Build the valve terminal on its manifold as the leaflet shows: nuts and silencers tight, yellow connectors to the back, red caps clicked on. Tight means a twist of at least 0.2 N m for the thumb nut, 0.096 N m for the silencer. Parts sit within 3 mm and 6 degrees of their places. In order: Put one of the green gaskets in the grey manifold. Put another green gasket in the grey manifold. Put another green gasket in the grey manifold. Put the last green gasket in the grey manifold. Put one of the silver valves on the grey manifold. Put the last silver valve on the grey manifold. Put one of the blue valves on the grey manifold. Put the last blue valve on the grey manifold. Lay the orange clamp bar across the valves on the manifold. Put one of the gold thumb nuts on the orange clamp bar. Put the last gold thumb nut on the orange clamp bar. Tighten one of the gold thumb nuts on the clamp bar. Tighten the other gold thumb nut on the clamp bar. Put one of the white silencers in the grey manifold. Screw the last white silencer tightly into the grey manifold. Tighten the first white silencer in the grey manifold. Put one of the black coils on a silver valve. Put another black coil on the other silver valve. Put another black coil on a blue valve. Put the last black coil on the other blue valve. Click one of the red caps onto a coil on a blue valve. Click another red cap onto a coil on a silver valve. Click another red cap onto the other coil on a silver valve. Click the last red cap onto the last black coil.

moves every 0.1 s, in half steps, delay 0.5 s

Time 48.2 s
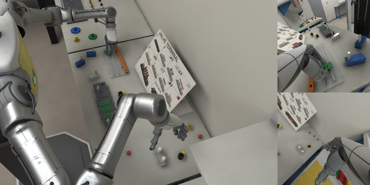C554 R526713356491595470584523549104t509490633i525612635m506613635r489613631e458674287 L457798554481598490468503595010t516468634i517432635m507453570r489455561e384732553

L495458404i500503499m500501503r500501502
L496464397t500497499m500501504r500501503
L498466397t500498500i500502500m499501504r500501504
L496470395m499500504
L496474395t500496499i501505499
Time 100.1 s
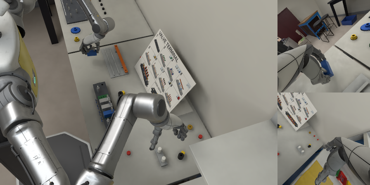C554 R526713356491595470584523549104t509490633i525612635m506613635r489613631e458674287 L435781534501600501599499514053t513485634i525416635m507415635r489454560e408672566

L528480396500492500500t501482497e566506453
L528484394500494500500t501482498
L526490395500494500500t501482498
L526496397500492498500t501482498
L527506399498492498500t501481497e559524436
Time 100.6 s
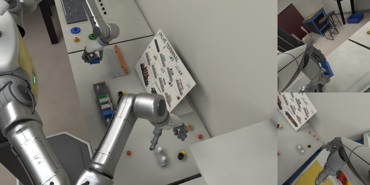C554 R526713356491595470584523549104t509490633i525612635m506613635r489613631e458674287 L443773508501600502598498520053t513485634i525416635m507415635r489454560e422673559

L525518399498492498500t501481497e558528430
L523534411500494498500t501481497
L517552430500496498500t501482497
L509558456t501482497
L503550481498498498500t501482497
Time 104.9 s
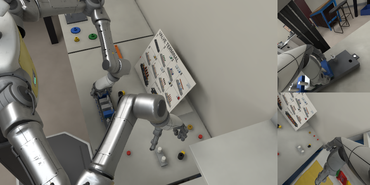C554 R527713356491595470584523549104t509490633i525612635m506613635r489613631e458674287 L456790463499600501595500531055t513486634i526415636m507415636r489454560e445693530

L496468501t500501500r500501506
L498456500i499499500r500501506
L498450500r500501505
L498450500r500501504
L498462502
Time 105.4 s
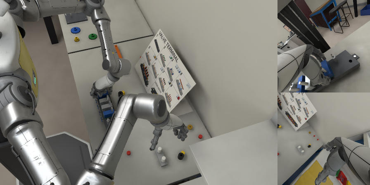C554 R527713356491595470584523549104t509490633i525612635m506613635r489613631e458674287 L456788463500600501595500531065t512491634i526409636m507409636r489454562e446691530

L496476503
L496488501
hold
hold
L498500502
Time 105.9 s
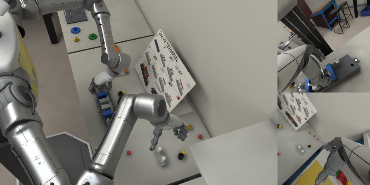C554 R527713356491595470584523549104t509490633i525612635m506613635r489613631e458674287 L456778463500600501595500531067t512491634i525408636m507408636r489456570e446686533

hold
hold
Li500499500m500501500
Lt499505501i498494501m499513496
Lt498511501i495487501m498533480
Lt497516499i493485499m499538460
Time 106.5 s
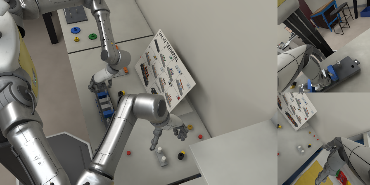C554 R527713356491595470584523549104t509490633i525612635m506613635r489613631e458674287 L456775463499600501595500531067t512491634i525408636m507408636r489456571e446684533

Lt498513498i493488497m501527458
Lt499508498i496494498m501511472
hold
Lm500501493
hold
hold
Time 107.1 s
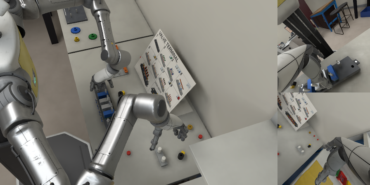C554 R527713356491595470584523549104t509490633i525612635m506613635r489613631e458674287 L456775463499600501595500531069t509505634i519392636m505447603r489456571e446684533

hold
L499486504500496500500t501495501i500505501e502490500
L500476510500490500500t501492501i500509501e496476513
L506474527500470500500t502490501i500510501
L509480545500448500500t502490500i500510500
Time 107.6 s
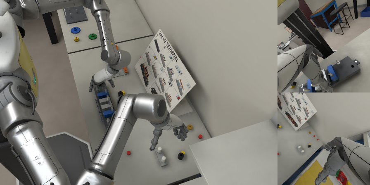C554 R527713356491595470584523549104t509490633i525612635m506613635r489613631e458674287 L456775463499600501595500531074t509510633i516388634m506453581r489456571e446684533

L514488563500432500500t502490500i500510500
L515496571498424498500t502490500i500510500e427486578
L519502572498420498500t502490500i500510500
L519504570500418498500t502490500i500510500
L519508570500418500500t502490500i500511500
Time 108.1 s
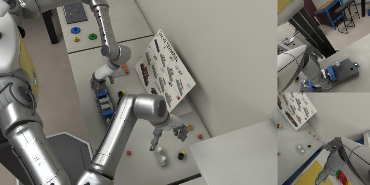C554 R527713355491595470584523549104t509490633i525612635m506613635r489613631e458674287 L457771466499600502589500545058t510500634i516399636m506453581r489456571e444680537

L517510570498418498500t502491500i500511500e423486553
L517512572500418498500t501493500i500510500e430482543
L517512572500420498500t501493500i500505500e437476536
L517514572500420498500t500502500
L519516572502418498500t500496499i500509498m500500498r500500499
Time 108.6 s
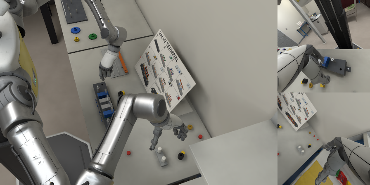C554 R527713356491595470584523549104t509490633i525612635m506613635r489613631e458674287 L463771486499600501532500595031t513483634i517417636m506453581r489456571e420676559

L517518568500420498500t500499500i499502500m501500500r500500501
L516516562499422496500t500496500r500500501e404572531
L514520565499422496500t500500501i500498501m500500501e385610528
L516522574501418496500t500494499i501506498m499500499r500500499e395616512
L520524574501418496500t500498500i500500499m499500500r500500499
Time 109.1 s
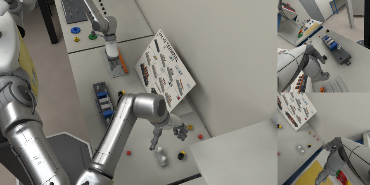C554 R526713356491595470584523549104t509490633i525612635m506613635r489613631e458674287 L468775505498600501460499592019t514476634i517428635m506453580r489456571e404670568

L521528572501418496500i499498500
L521530570504418497500i499496501
L519532568504418497500r500500501
L518536562504426497500
L514540552504438497500
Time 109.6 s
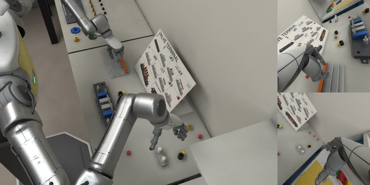C554 R526713356492595470584523549104t509490633i525612635m506613635r489613631e458674287 L472779520498600499413499550012t515471634i517431635m507453579r489456571e385686572

L509536533504458497500
L502530514502478498500
L501516504
L498506500502498500500
hold
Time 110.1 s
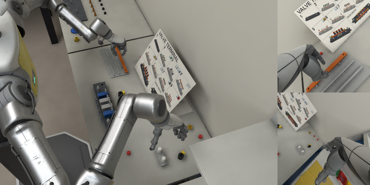C554 R526713356491595470584523549104t509490633i525612635m506613635r489613631e458674287 L477788538499600499401499484015t515471634i516428635m506453580r489456572e374708568

hold
hold
hold
L500498500
hold
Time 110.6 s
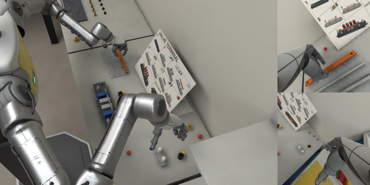C554 R526713356491595470584523549104t509490633i525612635m506613635r489613631e458674287 L478793541500600500405500469015t515471634i516428635m506453580r489456572e373717564

L500498498
hold
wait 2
L498506500e508502499
L500516500e508508497
L500524498e507514493
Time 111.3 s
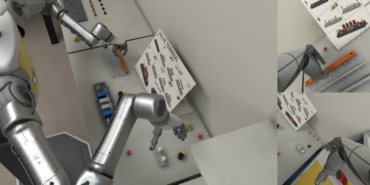C554 R526713356491595470584523549104t509490633i525612635m506613635r489613631e458674287 L478793541500600500405500469015t515471634i516428635m506453580r489456572e374717564

L498524498
L496520501
L498514500
L498506500
hold
hold
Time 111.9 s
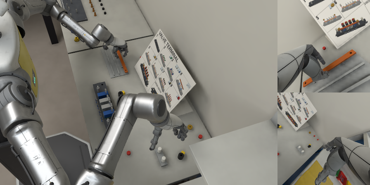C554 R526713356491595470584523549104t509490633i525612635m506613635r489613631e458674287 L478796541500600500405500469015t515471634i516428635m506453580r489456572e375718563

hold
Lt500497500i500503500
Lt501495500i500505500
hold
Lt500496500i500505500
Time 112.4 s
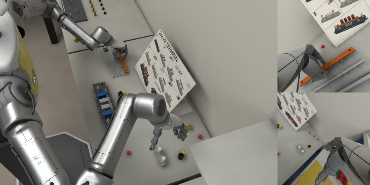C554 R526713356491595470584523549104t509490633i525612635m506613635r489613631e458674287 L478799541500600500405500469015t515471634i516428635m506453580r489456572e375720562

Lt500497500i500505500
Lt501496500i501505500
Lt500497499i501504499r500500499
Lt501490497i502511496m500500498r500500497
Lt502482494i503518493m500500496
Lt502480493i503518493r500500497
L498496500t502480493i503519493m500500497r500500497
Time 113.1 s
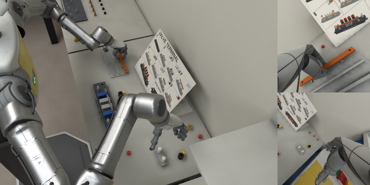C554 R526713356491595470584523549104t509490633i525612635m506613635r489613631e458674287 L478799541500600500405500469006t516466634i517434636m506453580r489456572e374720562

L498492500t502480494m500500497r500500497
L500488500t502481494m500500497r500500497
L500486498t502481494m500500497r500499497
L498490498t502481493m500500497r500499497
L498494500t502481493m500500497r500499497
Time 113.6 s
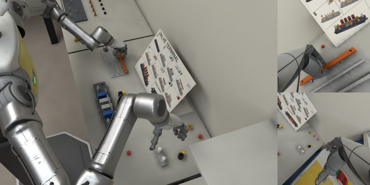C554 R527713356491595470584523549104t509490633i525612635m506613635r489613631e458674287 L478799541500600500405500469004t516464634i518436635m506453576r489456568e374720562

L498496500t502481493m500500497r500499497
Lt502481493m500499497
Lt502481493r500499499
L498492498t502481494
L497482496t502481494
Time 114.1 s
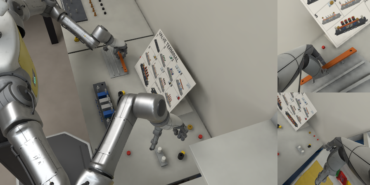C554 R527713356491595470584523549104t509490633i525612635m506613635r489613631e458674287 L478797541500600500405500469004t516464634i518436636m507453572r489455563e374719563

L495462493t502481493
L492440485t503481493
L490422475
L489412469e507456519
L489416471e509458517
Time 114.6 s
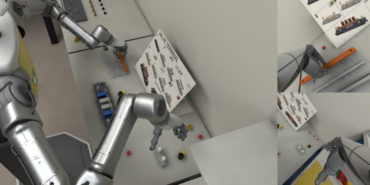C554 R527713356491595470584523549104t509490633i525612635m506613635r489613631e458674287 L478796541500600500405500469004t516464634i518436636m507452568r489454560e374718563

L490428475e510464513
L491448481e509476509
L494468487e509486505
L495486493e508496501
Le506498499
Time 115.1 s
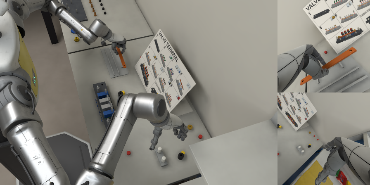C554 R526713356491595470584523549104t509490633i525612635m506613635r489613631e458674287 L477779535501600500405501469004t516464634i518436636m507452568r489454560e374709567

hold
hold
L498498498500498500500
hold
L498498500500500500500
